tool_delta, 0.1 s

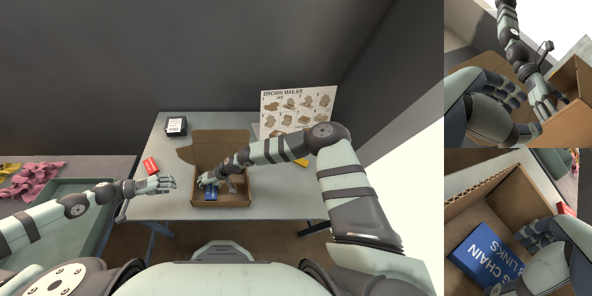R -54 646 275, 0 100 0, -100 0 0, 68, tips 13 -1 104, 18 79 105, 3 79 105, -10 79 102. L -197 539 222, 61 77 20, -73 64 -23, 31, tips 13 -18 105, 18 -61 105, 3 -61 106, -10 -61 102. Base. Head 0 52. Camera 1465, 0 79 61, 100 0 0

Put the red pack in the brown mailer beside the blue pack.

R508499455500500500501t500500500i500500500m500500500r500500500 L500500500500500500500t500500500i500499501r500500500 B500500500
